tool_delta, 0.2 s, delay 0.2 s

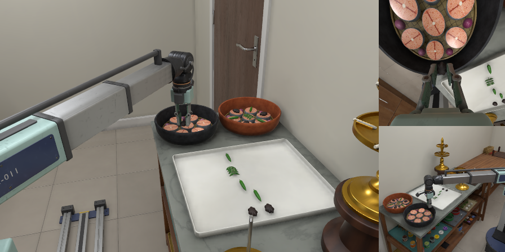R -39 546 1028, 1 100 -1, 96 -1 -28, 22. Base. Camera 647, -2 48 88, 100 3 0

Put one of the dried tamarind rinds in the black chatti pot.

R524482502500500503498 B500500500
